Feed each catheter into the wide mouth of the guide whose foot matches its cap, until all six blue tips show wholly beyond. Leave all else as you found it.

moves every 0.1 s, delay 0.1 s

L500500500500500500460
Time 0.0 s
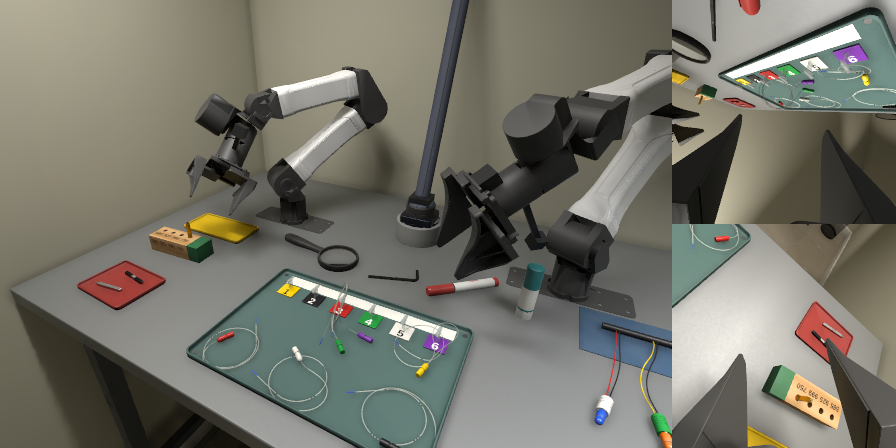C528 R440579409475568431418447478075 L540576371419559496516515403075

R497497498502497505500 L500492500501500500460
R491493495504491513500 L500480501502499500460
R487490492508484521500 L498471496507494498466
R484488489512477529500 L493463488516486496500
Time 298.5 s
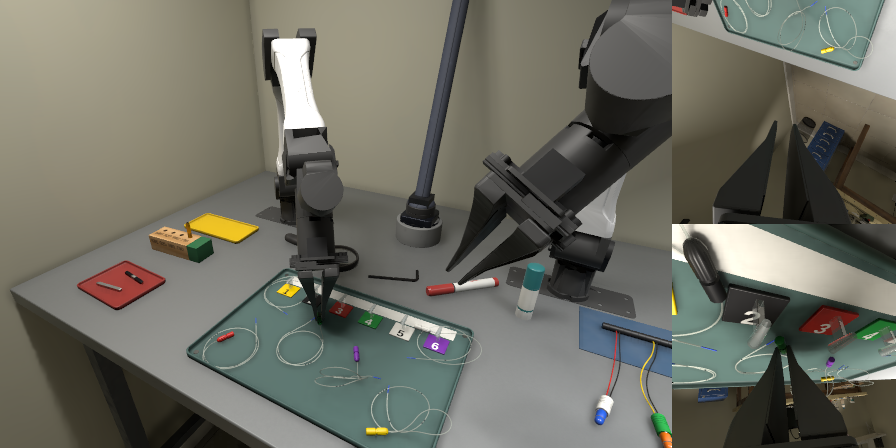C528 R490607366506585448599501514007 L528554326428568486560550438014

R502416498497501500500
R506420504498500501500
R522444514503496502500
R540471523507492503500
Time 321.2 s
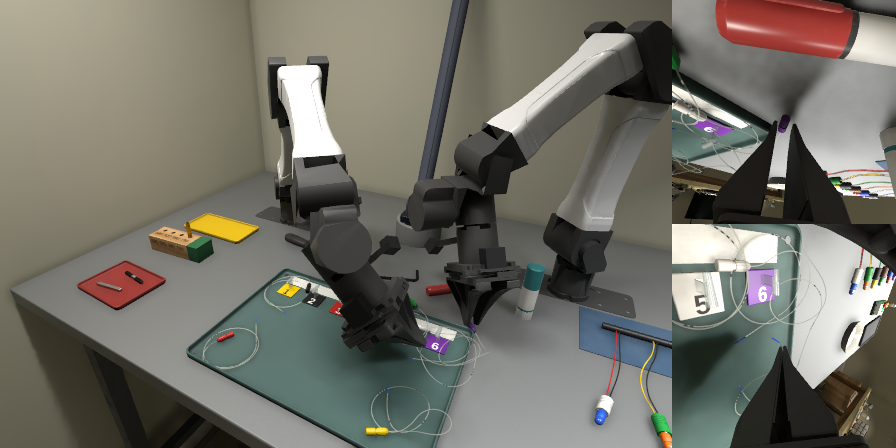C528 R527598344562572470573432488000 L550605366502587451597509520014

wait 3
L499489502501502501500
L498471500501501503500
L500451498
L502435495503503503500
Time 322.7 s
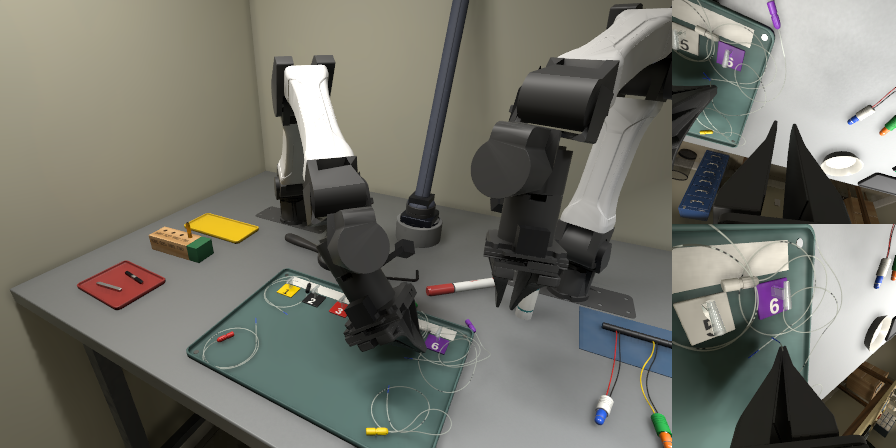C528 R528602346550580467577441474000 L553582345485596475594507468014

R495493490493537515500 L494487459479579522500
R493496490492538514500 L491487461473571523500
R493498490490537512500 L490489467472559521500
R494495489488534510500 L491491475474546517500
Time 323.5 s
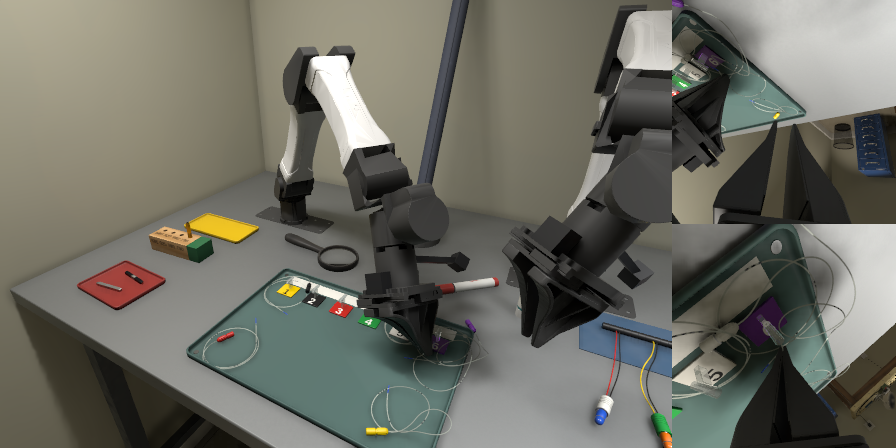C528 R529606347509585447568456441000 L554579330443581485528502404014

hold
L498496497
hold
hold
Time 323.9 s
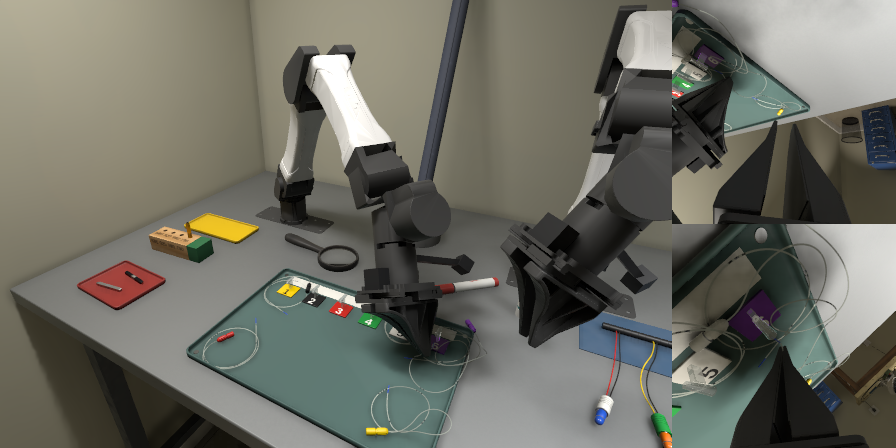C528 R528605345505583445565455438000 L553579329442580486524500403014

R502485501496500499500
R503484505497499499500
R504484507498498499500
R505485507
R505486507
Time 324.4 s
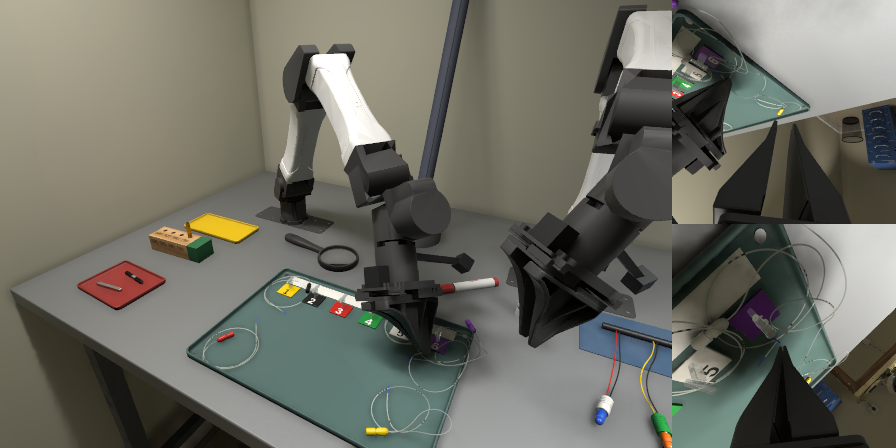C528 R528604346506583444565455439000 L553578329441580486524500403014

hold
hold
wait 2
R501490507
R501490508
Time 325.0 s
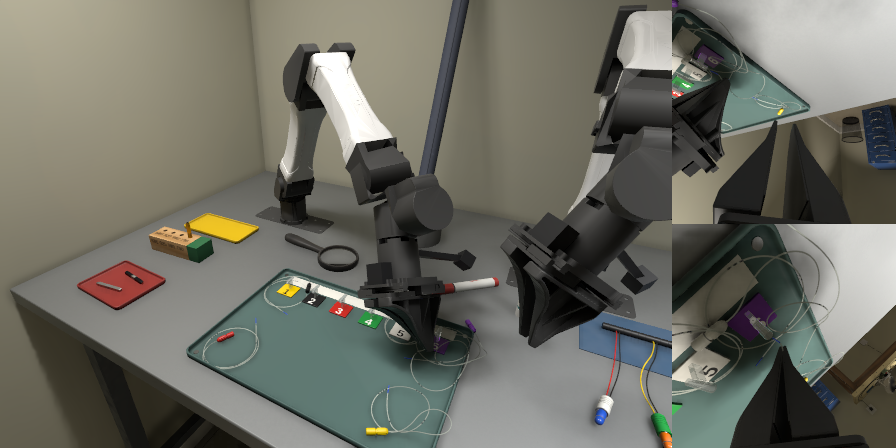C528 R529604346506583444565454440000 L553579329441580486524500403014

R502490509499499500500
R504490510499498500500
R505490510
R505490512499498500500
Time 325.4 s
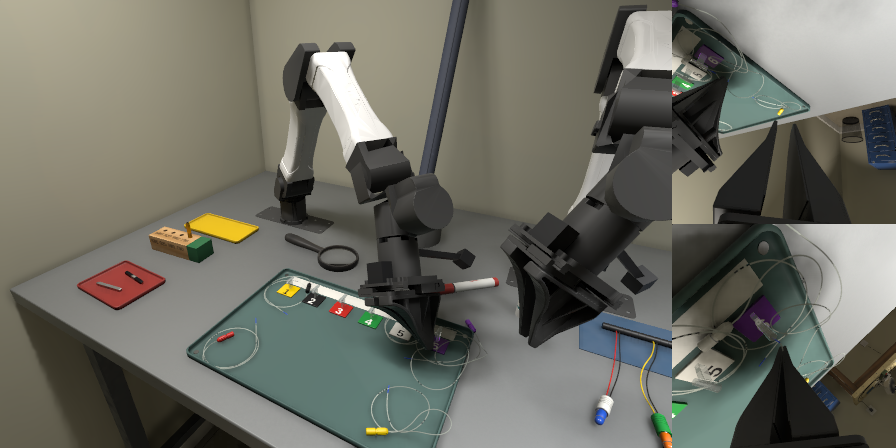C528 R529604347506583444566455440000 L553579329441580486524500403014

R505490513499498500500
R505490513499498500500
hold
R503489508
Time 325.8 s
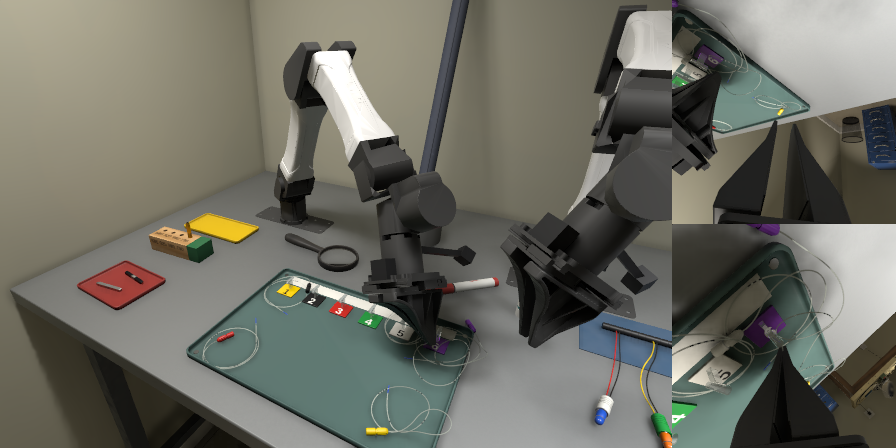C528 R530604350507583445567455441000 L553579329441580486524500403014

hold
hold
hold
hold
R500491505499499499520
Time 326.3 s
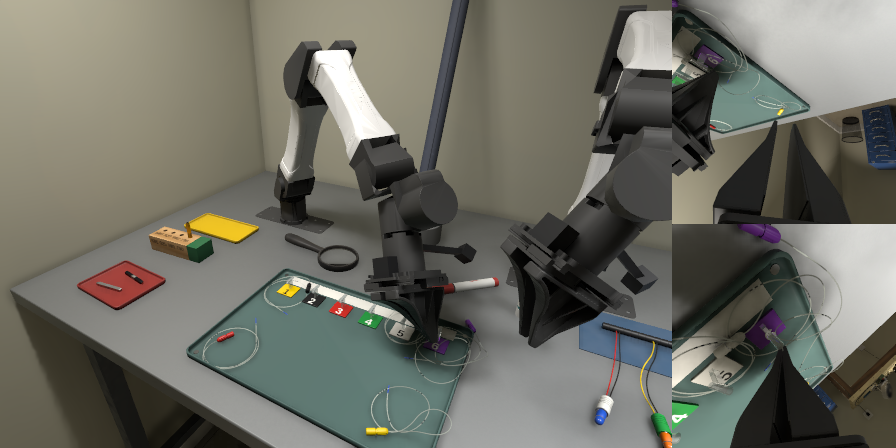C528 R531604350508583445567455441000 L553579329441580486524500403014

hold
hold
hold
hold
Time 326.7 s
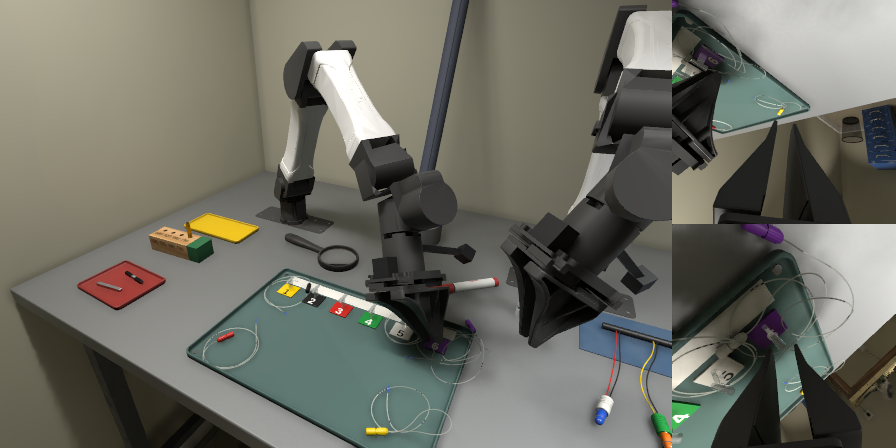C528 R531604351508583445567455441020 L553579329441580486524500403014

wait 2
R500497502504494500497
R499504500509489501496
R500505499512484501500
R500505496514481500500
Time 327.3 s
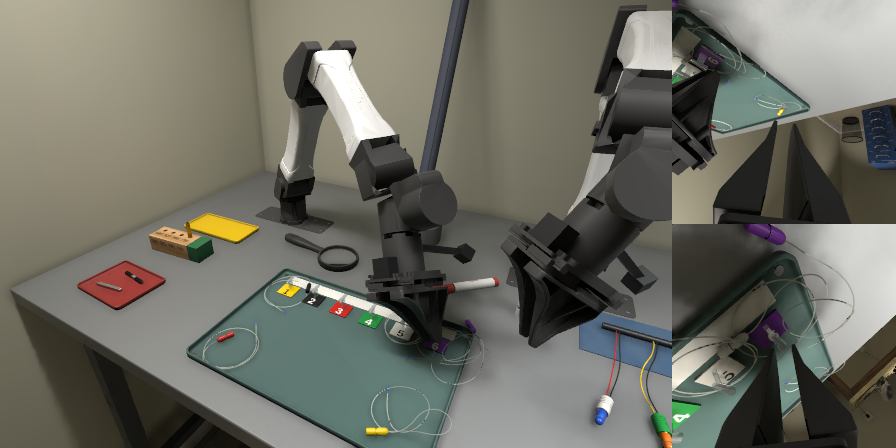C528 R531604351508584447569456442016 L553579329441580486524500403014

R499509499515480500500
R498512507517478500500
R499512511517477499500
R500511512517477498500
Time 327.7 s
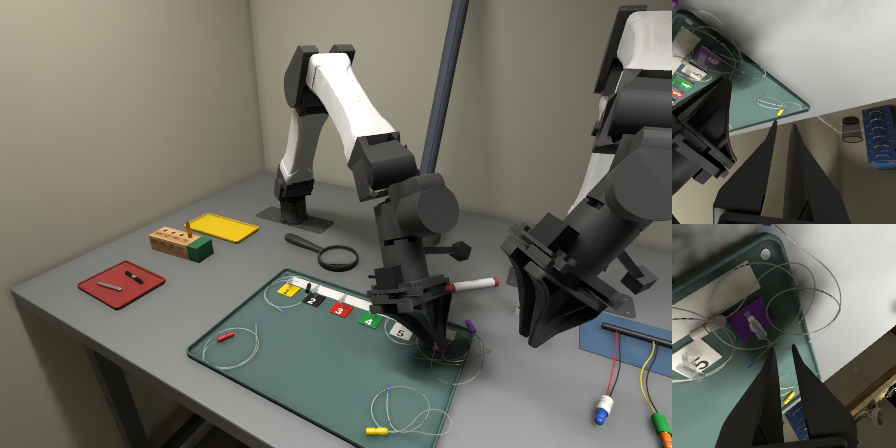C528 R531602346515588454576460449016 L553579329441580486524500403014

R499510511516478497500
R499510510515479497500
R498511509513482496500
R498513508511485497500
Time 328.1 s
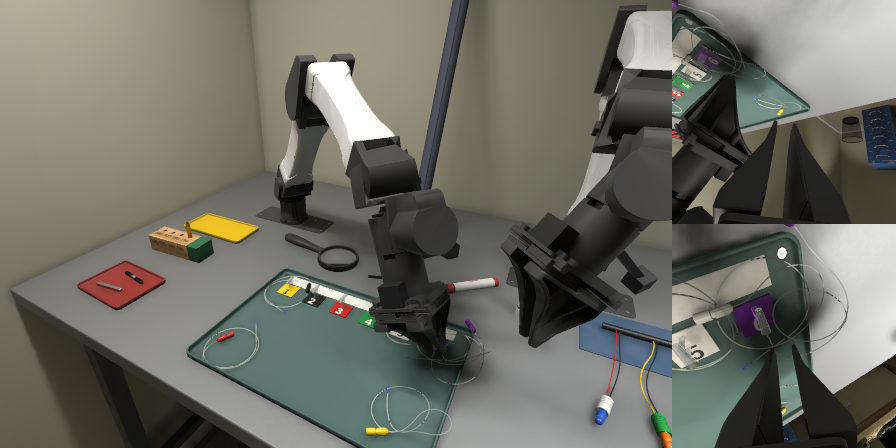C528 R531603345524591466583463459016 L553579329441580486524500403014

hold
R498511509508492498500
hold
hold
